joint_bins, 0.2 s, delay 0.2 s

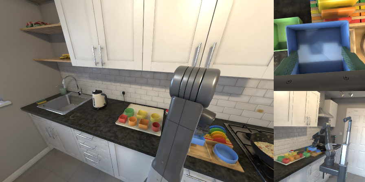R joints 25 26 96 12 39 -29, 489 -237 150, 35 -2 -94, -6 -100 0, 92. Torso joints 524. Base. Camera -80 24 691, 88 25 -40, 27 -96 0

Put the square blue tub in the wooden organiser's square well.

133 139 127 134 119 116 220 128 128 128 128
